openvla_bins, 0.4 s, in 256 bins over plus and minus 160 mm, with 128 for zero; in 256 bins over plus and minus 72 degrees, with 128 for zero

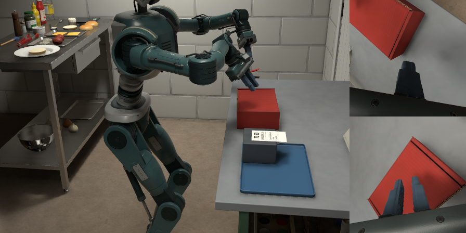R 305 -118 1692, 61 73 30, -58 68 -46, 15. L 336 -247 1943, 21 97 -10, -9 12 99, 0. Base. Camera 757, -4 -91 -41

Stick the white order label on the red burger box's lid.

142 143 89 136 185 134 49 128 128 128 128 128 128 1 128 128 128
